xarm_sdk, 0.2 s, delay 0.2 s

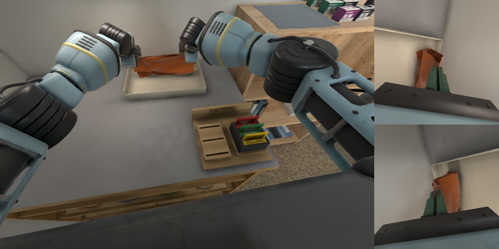R 821 -129 123, 72 -5 -69, -69 5 -72, 4. L 834 110 121, 72 -5 -70, 69 -5 72, 3. Base. Head -10 55. Camera 192 -12 479, 56 -10 -82, -17 -98 0
right.set_servo_cartesian([820.5, -128.9, 123.5, -133.7, 0.2, -94.2])
right.set_gripper_position(28)
left.set_servo_cartesian([834.1, 109.7, 120.7, 134.1, 0.1, 85.7])
left.set_gripper_position(23)
base.move(0.0, 0.0, 0.0)
head.move(-9.9, 55.1)

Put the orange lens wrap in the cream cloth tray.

right.set_servo_cartesian([763.6, -124.7, 60.7, -151.0, 0.1, -94.2])
right.set_gripper_position(47)
left.set_servo_cartesian([776.1, 114.2, 59.0, 151.1, 0.2, 85.7])
left.set_gripper_position(0)
base.move(0.0, 0.1, 0.0)
